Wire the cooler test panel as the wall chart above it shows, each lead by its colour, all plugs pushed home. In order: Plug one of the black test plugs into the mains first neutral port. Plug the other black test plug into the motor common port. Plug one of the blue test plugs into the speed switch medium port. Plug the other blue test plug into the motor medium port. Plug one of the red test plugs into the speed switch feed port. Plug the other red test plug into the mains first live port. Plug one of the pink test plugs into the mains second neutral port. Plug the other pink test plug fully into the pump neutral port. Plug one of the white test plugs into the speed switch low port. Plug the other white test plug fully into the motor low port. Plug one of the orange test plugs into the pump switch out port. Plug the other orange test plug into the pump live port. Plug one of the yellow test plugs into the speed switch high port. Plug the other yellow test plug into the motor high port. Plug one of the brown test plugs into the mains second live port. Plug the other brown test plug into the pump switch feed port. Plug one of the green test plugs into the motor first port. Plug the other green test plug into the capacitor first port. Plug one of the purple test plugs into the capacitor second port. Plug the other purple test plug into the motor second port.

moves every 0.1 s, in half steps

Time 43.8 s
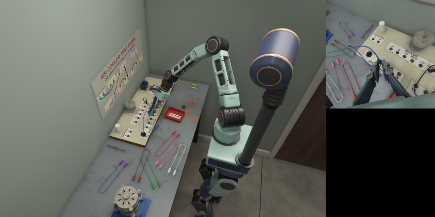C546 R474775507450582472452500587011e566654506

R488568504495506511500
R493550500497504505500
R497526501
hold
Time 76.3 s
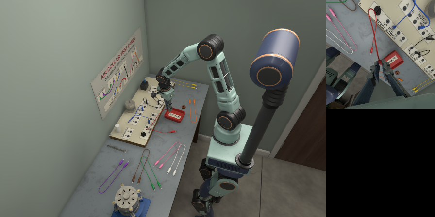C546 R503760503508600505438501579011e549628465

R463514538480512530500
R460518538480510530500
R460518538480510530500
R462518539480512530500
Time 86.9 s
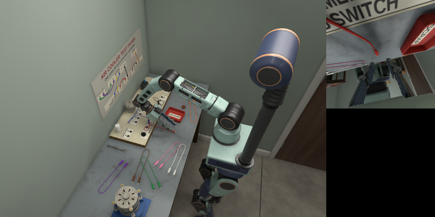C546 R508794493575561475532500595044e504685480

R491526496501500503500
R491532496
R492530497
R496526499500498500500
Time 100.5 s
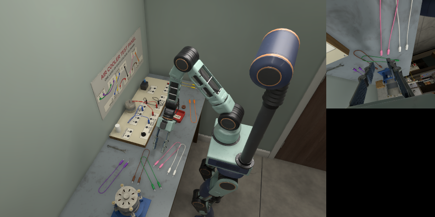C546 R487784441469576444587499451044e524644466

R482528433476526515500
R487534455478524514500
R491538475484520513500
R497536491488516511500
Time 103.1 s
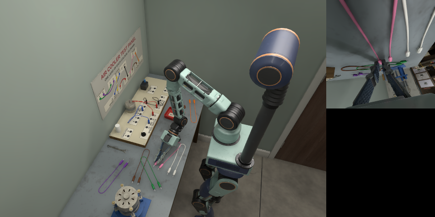C546 R486803433450561439578500437011e512673484

R500478500
R500452500
R501430498500498500500
R502418497499494502500
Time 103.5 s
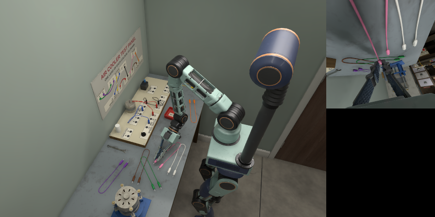C546 R486794433450562439578500437011e516663481

R502410497496490502500
R503404495495486504500
R504400493492484504500
R504400491492482504500
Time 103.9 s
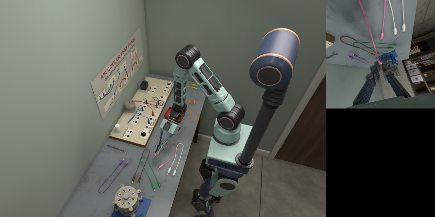C546 R487773432455559433583500444011e528644473

R504400491492480504500
R505400489492478504500
R505400489491480503500
R505398489491480503500
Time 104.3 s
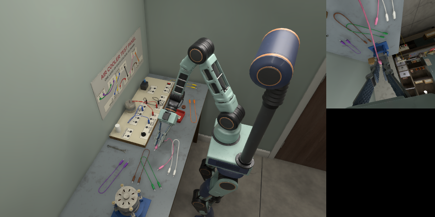C546 R488751430464554424590500457011e540632463

R506398487491482503500
R506400487492482502500
R506398487492482502500
R503396488491482503500
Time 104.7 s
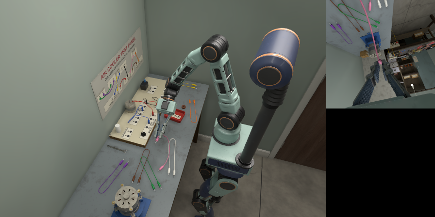C546 R490729427473550418595500469011e552624454

R502396489491484503500
R503398492492484502500
R502398494492484502500
R501396496492484502500
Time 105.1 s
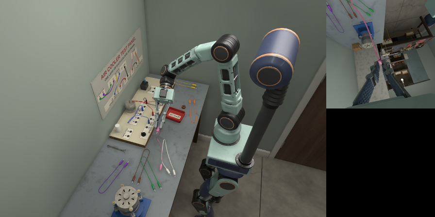C546 R491706425483546413598500480011e561620448

R501396496492484502500
R501396496492484502500
R499396497492484502500
R500396500492486502500
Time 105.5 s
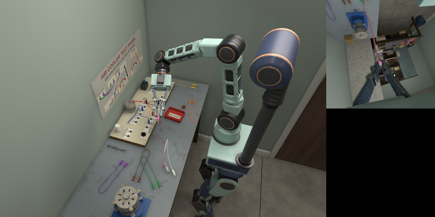C546 R491684424493542410600500492011e565619445

R500402500490486501500
R500408500491486499500
R497428501493488500500
R497450501494492501500
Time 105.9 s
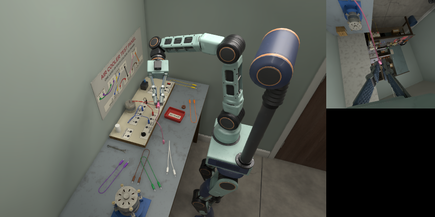C546 R491665424501539408600500501011e564619445

R498474499
hold
hold
hold
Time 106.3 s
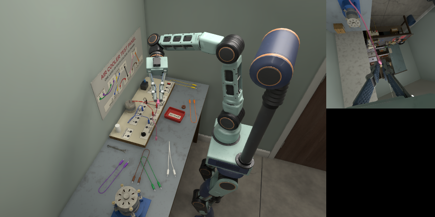C546 R491662424503537407600500503011e564619445

hold
hold
hold
hold
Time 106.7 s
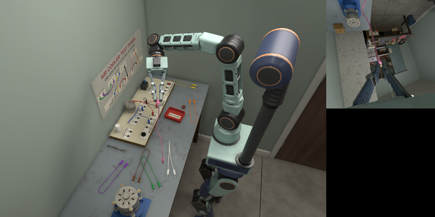C546 R491662424503537407600500503011e564619445

hold
hold
hold
hold
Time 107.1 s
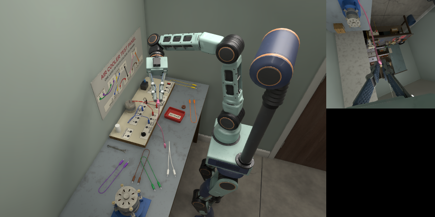C546 R491662424502537407600500503011e564619445

hold
hold
hold
hold
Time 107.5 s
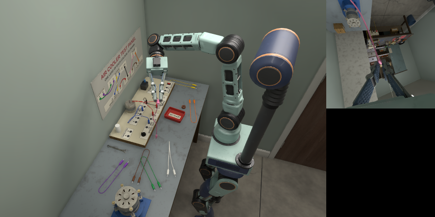C546 R491662424503537407600500503011e564619445

hold
hold
hold
hold
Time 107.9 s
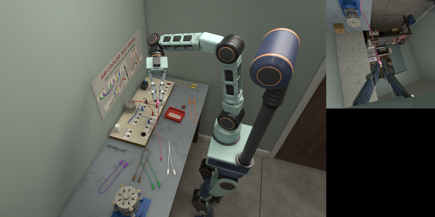C546 R491662424503537407600500503011e564619445

hold
hold
hold
hold
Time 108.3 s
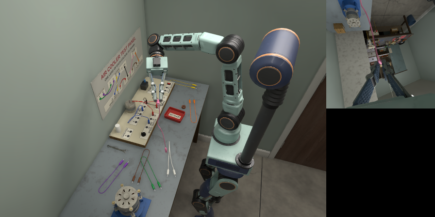C546 R491662424503537407600500503011e564619445

hold
hold
hold
hold
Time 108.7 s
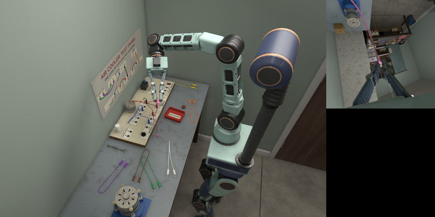C546 R491662424503537407600500503011e564619445

hold
hold
hold
hold
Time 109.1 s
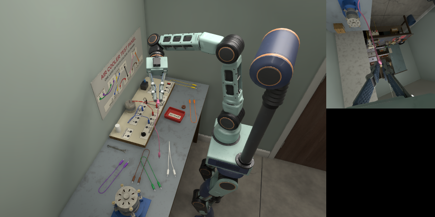C546 R491662424503537407600500503011e564619445

hold
hold
hold
hold
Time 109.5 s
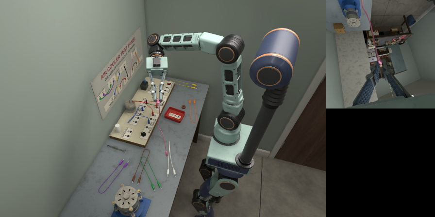C546 R491662424503537407600500503011e564619445

hold
hold
hold
hold
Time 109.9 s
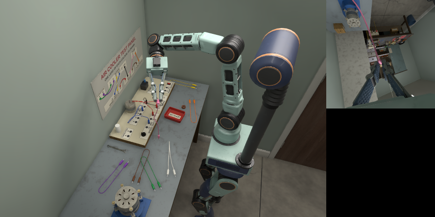C546 R491662424503537407600500503011e564619445

hold
hold
hold
hold
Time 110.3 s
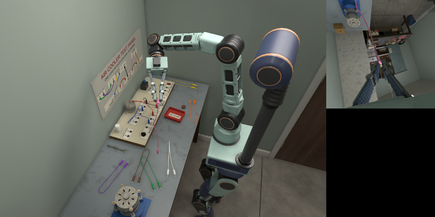C546 R491662424503537407600500503011e564619445

hold
hold
hold
hold
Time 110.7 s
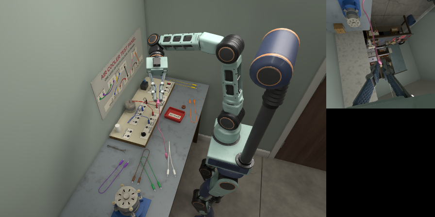C546 R491662424503537407600500503011e564619445

hold
hold
hold
hold
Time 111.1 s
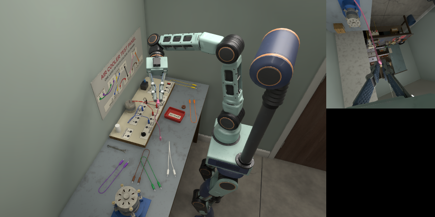C546 R491662424503537407600500503011e564619445

hold
hold
hold
hold
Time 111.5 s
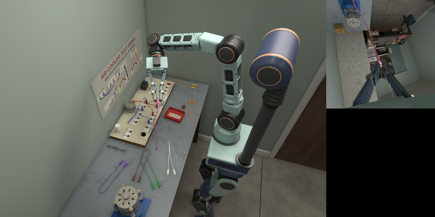C546 R491662424503537407600500503011e564619445

hold
hold
hold
hold
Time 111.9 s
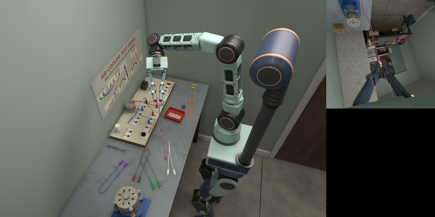C546 R491662424503537407600500503011e564619445

hold
hold
hold
hold
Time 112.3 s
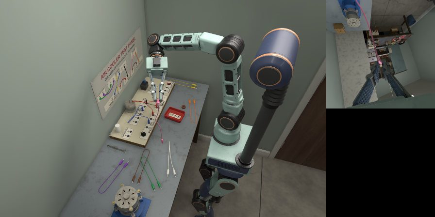C546 R491662424503537407600500503011e564619445

hold
hold
hold
hold
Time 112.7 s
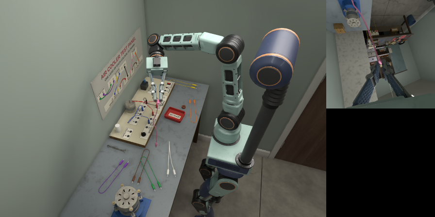C546 R491662424503537407600500503011e564619445

hold
hold
hold
R502512511507496500500
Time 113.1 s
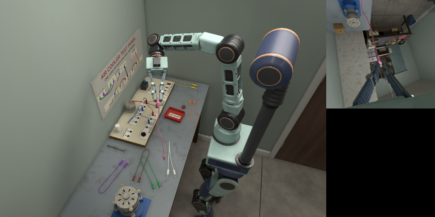C546 R491662424503537407600500503011e564619445

R506524521514490500500
R506536530522484503500
R509544537528480504500
R511548541531480504500
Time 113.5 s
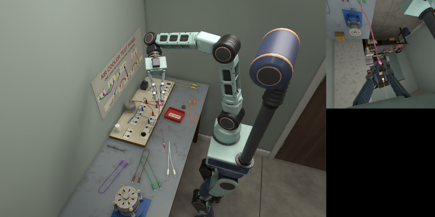C546 R493669430511551415599500513011e560620447

R512548544530480505500
R513550549532478507500
R515550558531478508500
R517548569529478510500
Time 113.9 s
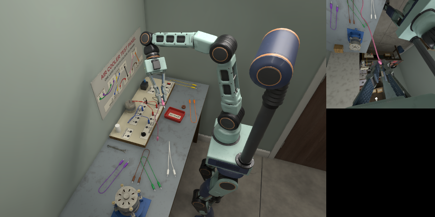C546 R495680441521569431596500529011e558621448

R520544575528480509500
R518534570522486507500
R514524562516490506500
R512512551
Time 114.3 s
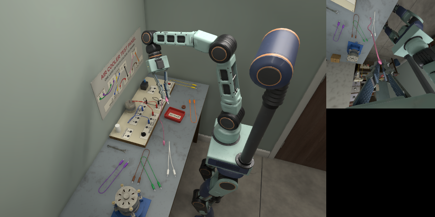C546 R499688456523580445592500540011e558621450

R510502543
R509500537
R508500534
R506500528
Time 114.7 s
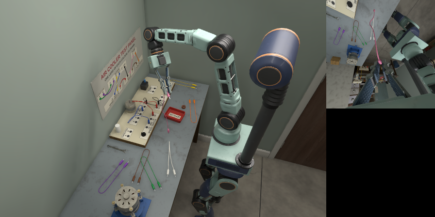C546 R501688465523581446592500540011e556622452

R506504521502498501500
R502524511504494501500
R501546510508488503500
R498562528513480506500
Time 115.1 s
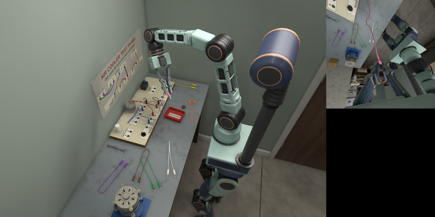C546 R502693468525583450590500544011e555623453

R496566553515472510500
R495558573517470511500
R493548587516470513500
R494544589516468513500
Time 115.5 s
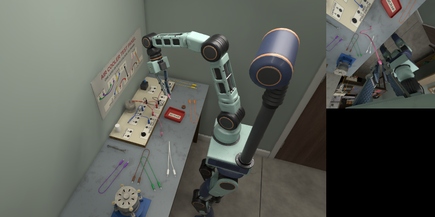C546 R501706483528589465578500563011e551625457

R492546588516468515500
R492548584516468515500
R494550582513470516500
R493554579512468518500
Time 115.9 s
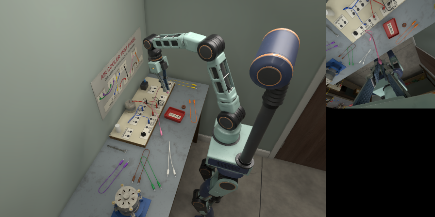C546 R499716502524595480561501579011e548627462

R491554578512468518500
R491554575512468518500
R492554574511470519500
R492556569510470521500
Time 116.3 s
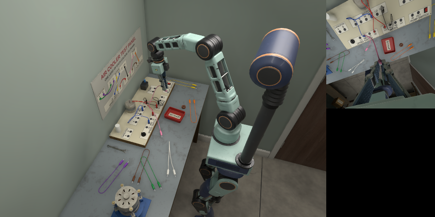C546 R497728518515599493540501591011e547630467

R493556568507468522500
R493556565506468521500
R492558562506470521500
R492556559504470522500
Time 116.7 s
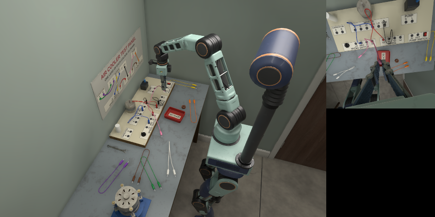C546 R496741533501600499517501598011e548633475

R493556558503472524500
R492558559502474526500
R492558559500476529500
R491554557500480533500
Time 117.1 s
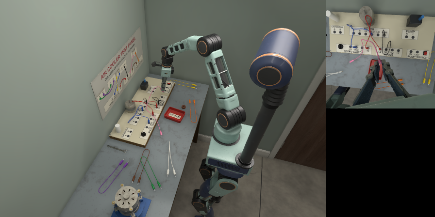C546 R494753545484599498497501600011e552639487

R492552555498484535500
R492548552497490537500
R491546549496494538500
R493554543497496537500
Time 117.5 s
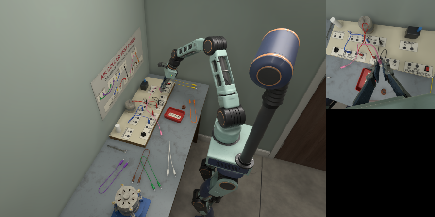C546 R493764557460591494487501599011e563650503

R495566537497496534500
R495576526497496527500
R497578515498496518500
R498566503499496509500
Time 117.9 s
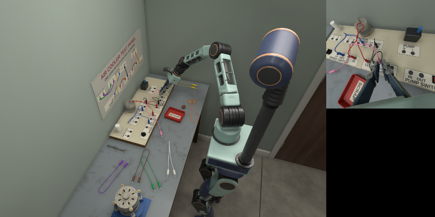C546 R492780563443582490483500599011e574668516

R498548499499498504500
R499526497
hold
hold
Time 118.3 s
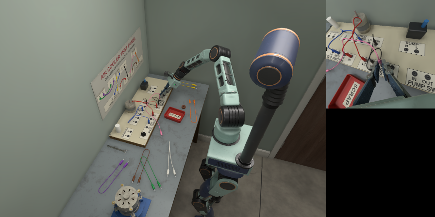C546 R492787563442580489482500598011e575673519

hold
R502506504
R503514507
R502516504
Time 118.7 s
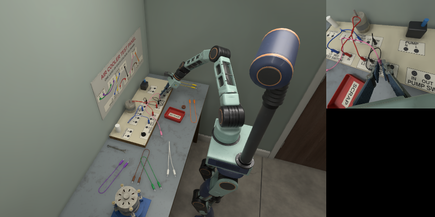C546 R492788564442581489482500598011e574674519

R502512501
R500510500
R500510500
R500508500
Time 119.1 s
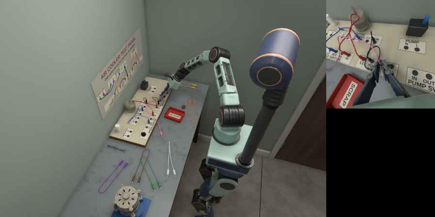C546 R492791564442581489482500598011e575676520

hold
R500504500500500500500
hold
hold
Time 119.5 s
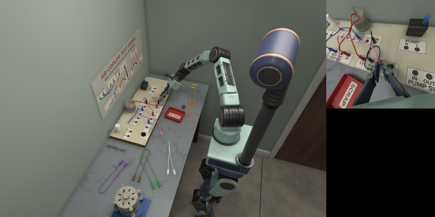C546 R492791564441580489482500598011e575676520

R500512500
R502518501
R502522501
R503522502
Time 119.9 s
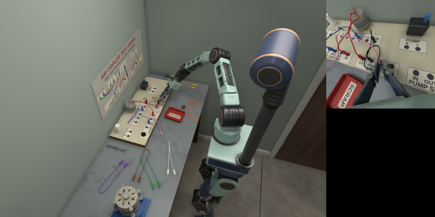C546 R493792564441580489482500598011e575678521

R504526501501500498500
R504530501
R503526502
R503526502
